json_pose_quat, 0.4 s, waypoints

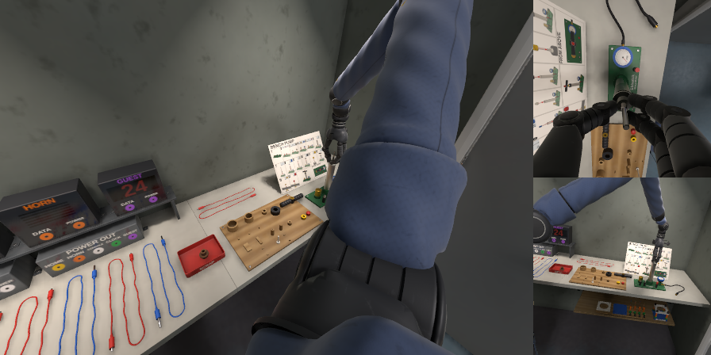R 290 -1026 219, -3 3 -100, -93 37 4, 10, tips 0 -18 177, 15 18 178, -15 12 177. Base. Head -57 33. Camera 100 -85 700, 45 -70 -55, -84 -54 0
{"arm": {"position": [0.290, -1.026, 0.219], "rotation": [0.003, 0.561, -0.827, -0.020], "gripper": 0.010, "thumb": [0.000, -0.018, 0.177], "index": [0.015, 0.018, 0.178], "middle": [-0.015, 0.012, 0.177]}, "base": [0.000, 0.000, 0.000], "head": [-1.001, 0.579]}

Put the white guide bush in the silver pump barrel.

{"arm": {"position": [0.291, -1.026, 0.216], "gripper": 0.011, "thumb": [0.000, -0.019, 0.177], "index": [0.015, 0.020, 0.178], "middle": [-0.015, 0.013, 0.177]}}
